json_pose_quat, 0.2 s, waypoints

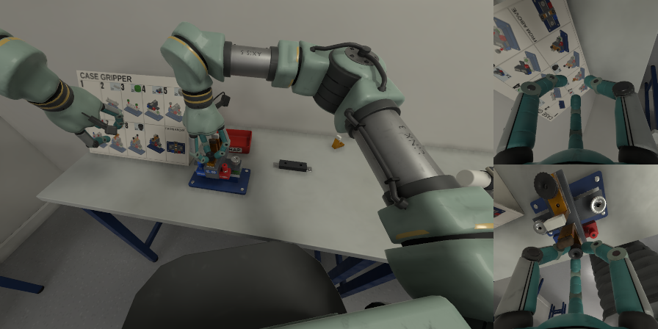R 473 35 162, 0 0 -100, -93 -36 0, 21, tips 0 -18 146, 16 10 146, -17 9 146. L 546 295 219, 55 7 -83, -84 12 -54, 32, tips 0 24 147, 21 -12 147, -21 -12 147. Base. Camera 106 -10 495, 68 -10 -72, -15 -99 0
{"right": {"position": [0.473, 0.035, 0.162], "rotation": [0.000, 0.825, -0.566, 0.000], "gripper": 0.021, "thumb": [0.000, -0.018, 0.146], "index": [0.016, 0.010, 0.146], "middle": [-0.017, 0.009, 0.146]}, "left": {"position": [0.546, 0.295, 0.219], "rotation": [0.237, -0.645, 0.708, -0.164], "gripper": 0.032, "thumb": [0.000, 0.024, 0.147], "index": [0.021, -0.012, 0.147], "middle": [-0.021, -0.012, 0.147]}, "base": [0.000, 0.000, 0.000]}

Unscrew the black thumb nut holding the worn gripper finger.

{"right": {"position": [0.473, 0.036, 0.164], "rotation": [-0.001, 0.978, -0.210, 0.000], "gripper": 0.004, "thumb": [0.000, -0.012, 0.144], "index": [0.008, 0.003, 0.142], "middle": [-0.007, 0.006, 0.142]}, "left": {"position": [0.546, 0.294, 0.219], "rotation": [0.237, -0.644, 0.709, -0.163]}}
